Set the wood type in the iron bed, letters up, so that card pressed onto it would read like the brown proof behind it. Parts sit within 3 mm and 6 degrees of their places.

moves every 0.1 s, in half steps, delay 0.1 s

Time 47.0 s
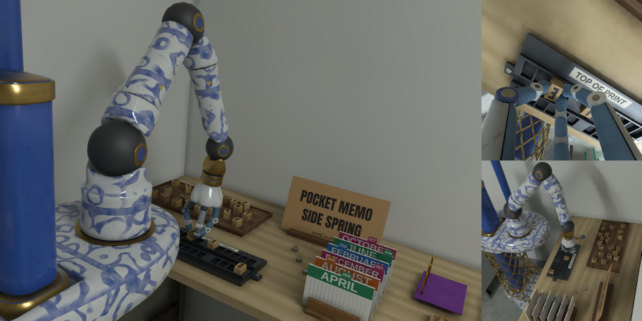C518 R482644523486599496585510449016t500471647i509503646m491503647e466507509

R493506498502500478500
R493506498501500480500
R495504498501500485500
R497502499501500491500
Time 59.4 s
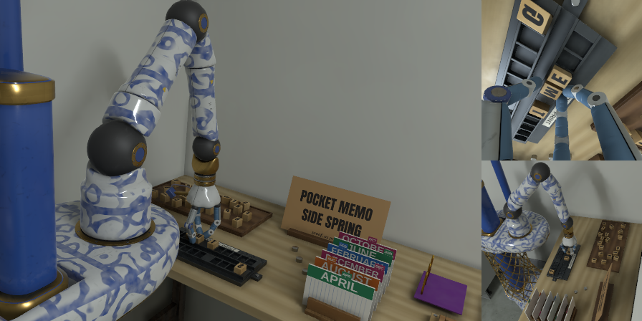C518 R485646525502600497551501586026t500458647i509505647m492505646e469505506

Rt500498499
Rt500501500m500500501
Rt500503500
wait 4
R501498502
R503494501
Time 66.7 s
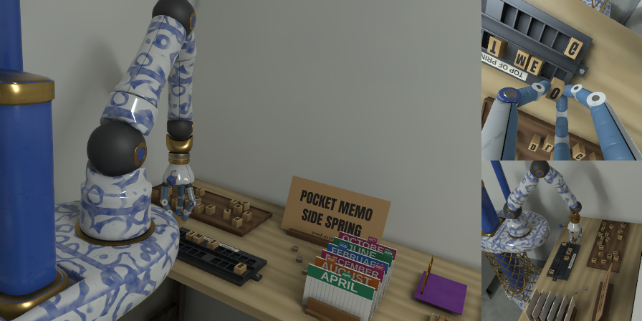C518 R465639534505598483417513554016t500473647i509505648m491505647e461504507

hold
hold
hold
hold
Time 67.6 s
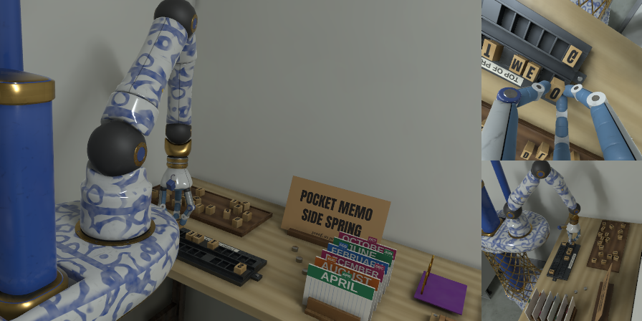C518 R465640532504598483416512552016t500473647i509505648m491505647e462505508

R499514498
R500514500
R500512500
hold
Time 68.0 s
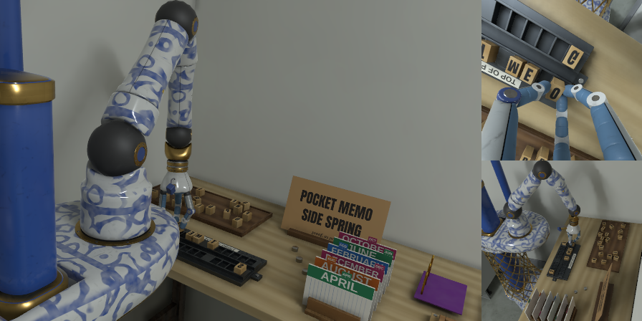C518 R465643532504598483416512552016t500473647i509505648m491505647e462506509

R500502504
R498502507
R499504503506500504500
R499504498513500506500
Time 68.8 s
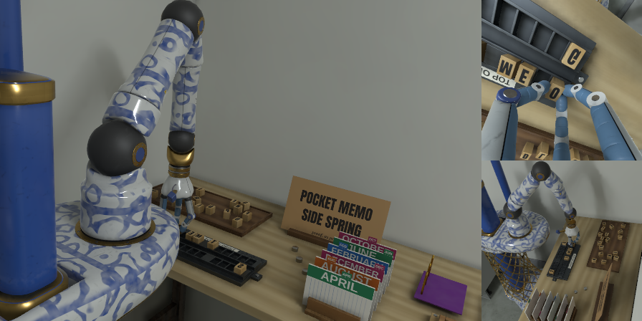C518 R465645532498600496415501553016t500473647i509504648m492505647e466505507

R501504497508500503500
hold
hold
Rt500493500i499501499m500501500
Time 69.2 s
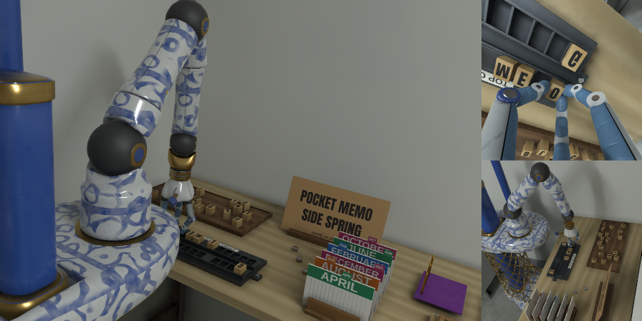C518 R465646532496600501415496553016t500473647i509504648m492505647e469505506

Rt500494499i499502499
Ri500503499
Rt500493500i500501500
Rt500496500i500499500
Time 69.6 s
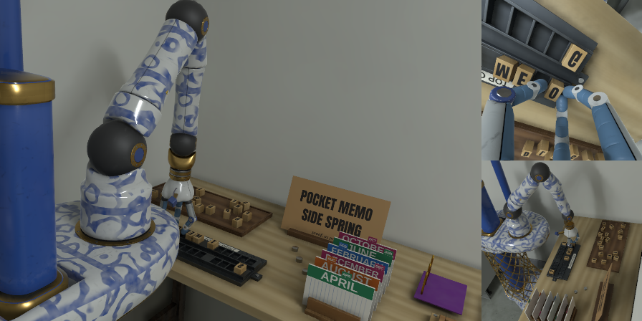C518 R465646532496600501415496553020t500467646i509506646m492505647e469505506

Rm500499500
Rt500501500
hold
hold
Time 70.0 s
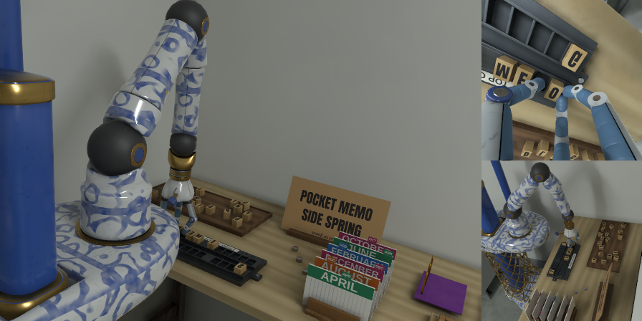C518 R465646532496600501415496553021t500464646i508505647m492505647e469505506

R498498501
R496494501
R496480501
R496464506500504500500
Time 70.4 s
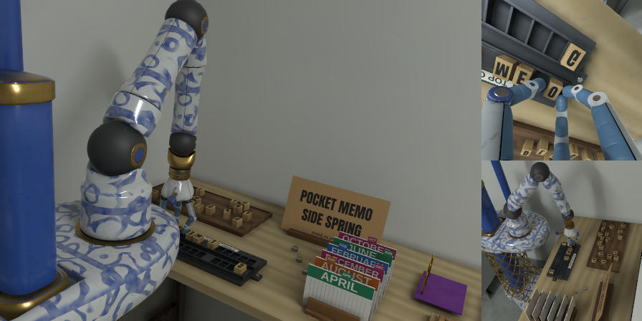C518 R464645532496600501415496553021t500464646i508505646m492505647e468505506

R487456533501522502500
R476458565499540503500
R464472591499550503500
R459488604500554504500
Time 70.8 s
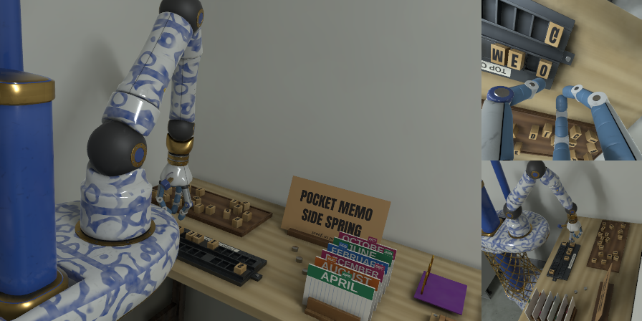C518 R461636541495600501427496568021t500464646i508505646m492505647e466501502

R457496606501556504500
R458498608501556504500
R456498609501556504500
R458498608501556504500
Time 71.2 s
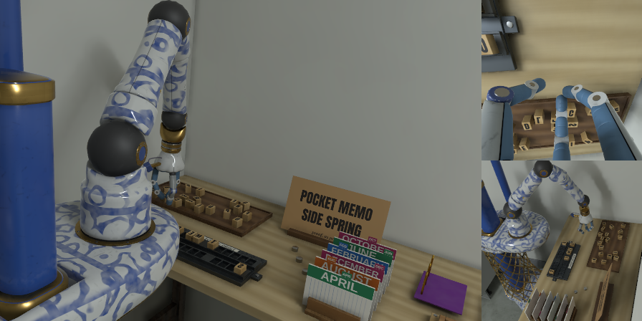C518 R452636563494600503460495592021t500464646i508505646m492505647e458507511

R458496608501556504500
R457498606501556504500
R460502603502554506500
R463506594502550506500
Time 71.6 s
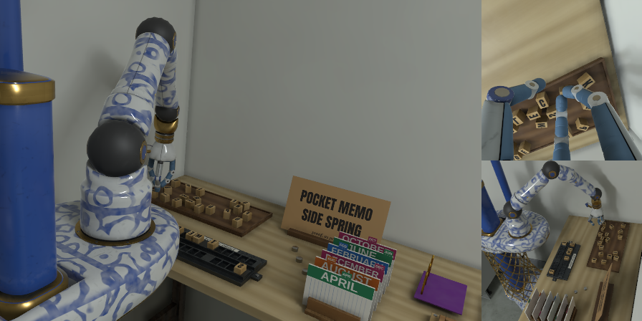C518 R443635586493600505500495600021t500464646i508505646m492505647e449516521

R473510570501538504500
R484516543501526502500
R495512521
hold
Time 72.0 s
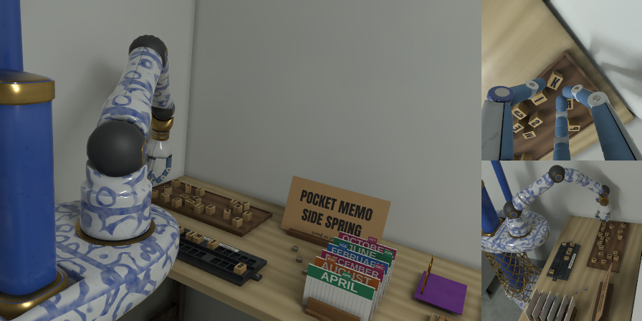C518 R438638599492600506525496597021t500464646i508505646m492505647e443527528

hold
hold
R502510499
R502522499499498498500
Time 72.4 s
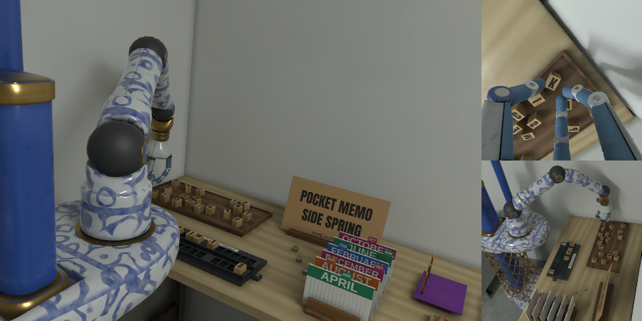C518 R438638599492599507525496597021t500464646i508505646m492505647e443528529

R500528500
R500528500
R500526500
R500520500
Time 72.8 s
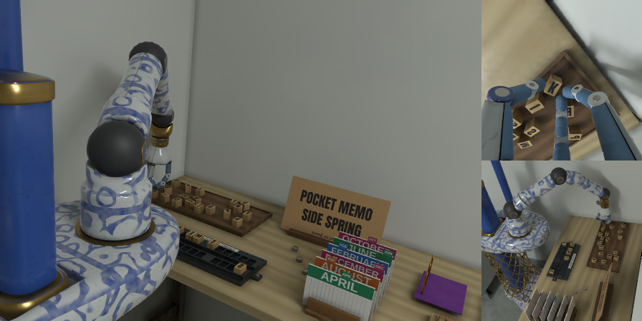C518 R438644599493600506524496597021t500464646i508505646m492505647e443532530

R500512500
R499508498
hold
R500502500
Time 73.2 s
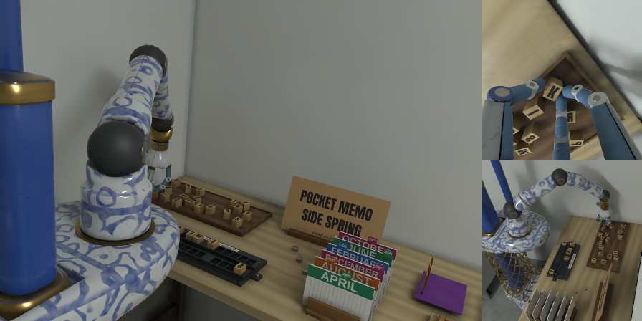C518 R438647599493600506524496597021t500464646i508505646m492505647e443534531

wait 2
Rt500507501
hold
Rt500508500
hold
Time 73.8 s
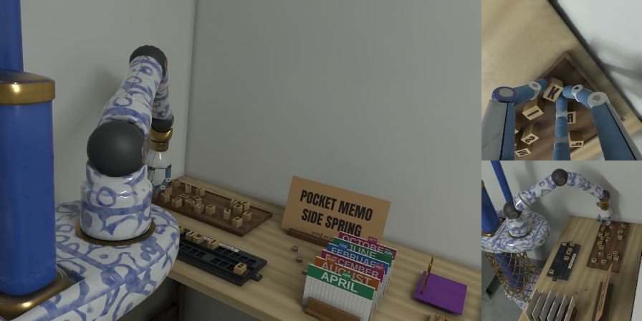C518 R438647599493600506524496597018t500469647i508505646m492505647e443534531

Rt500506499
Rt500507498i500499500
Rt500508497i500498500
Rt500508497i501497500m499498499
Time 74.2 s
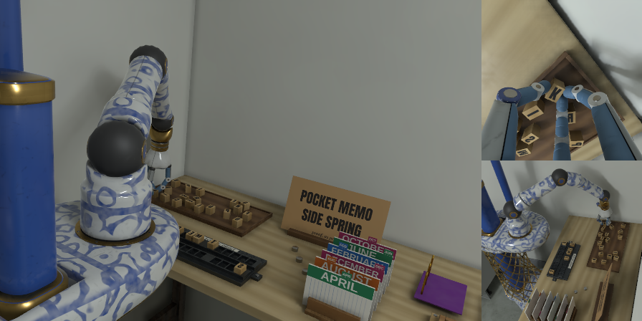C518 R438647599493600506524496597016t500473647i508506647m492506647e443534531

Rt500508497i501495500m499497499
Rt500507497i500494499m499495498
hold
hold
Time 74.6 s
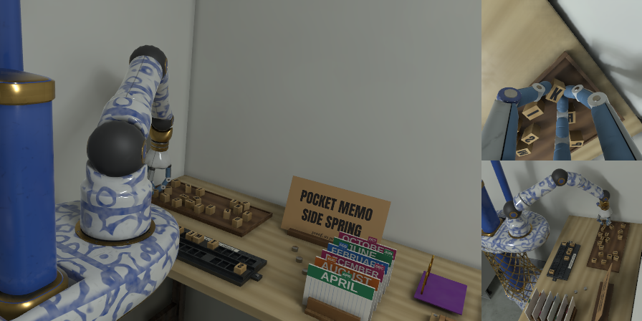C518 R438647599493600506524496597016t500474646i509506647m491506646e443534531

R500480500
R502460495499498498500
R515444477497488499500
R530440456496478500500
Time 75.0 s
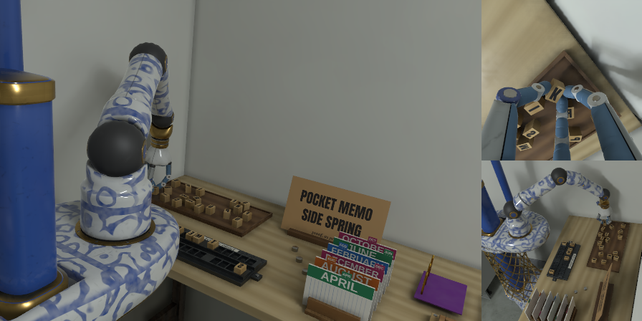C518 R438643599493600506524496597016t500474646i509506647m491506646e443531530

R551458431496470500500
R565482413495464498500e537444462
R570496404493460498500
R571500402491460499500
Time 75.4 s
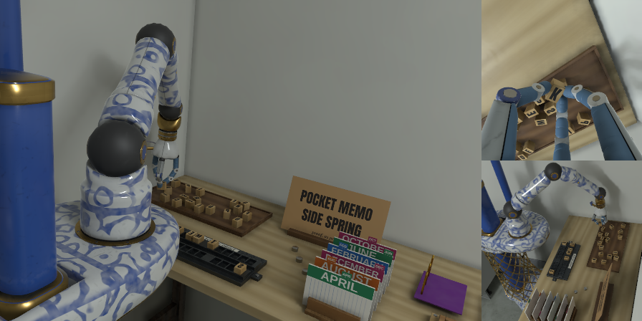C518 R447635586493600503504498600016t500474646i509506647m491506646e449519523

R571502402491460499500
R570502402492462501500
R570502402492462501500
R571502400492460501500
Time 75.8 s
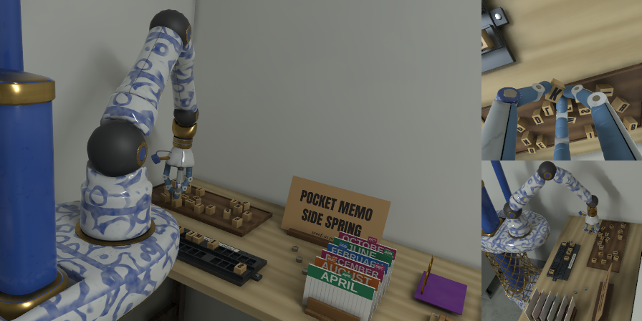C518 R462635566493600496476502597016t500474646i509506647m491506646e459511515

R571502402493460503500
R570502402493462503500
R571502402493462503500
R570502402493462503500
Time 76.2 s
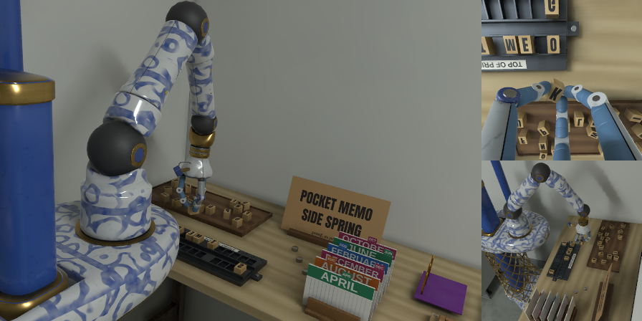C518 R476635545493599490449505586016t500474646i509506647m491506646e470506506

R570500402491462505500
R568502403491462505500
R567506408491462505500
R561510414493466505500
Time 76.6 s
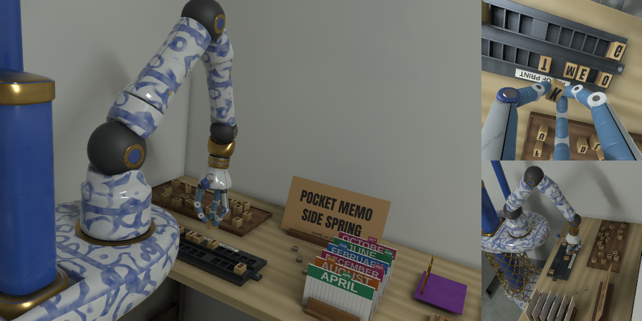C518 R491635524493598484427506568016t500474646i509506647m491506646e479503496

R544518436495474504500
R528522461496484501500
R513516484
hold
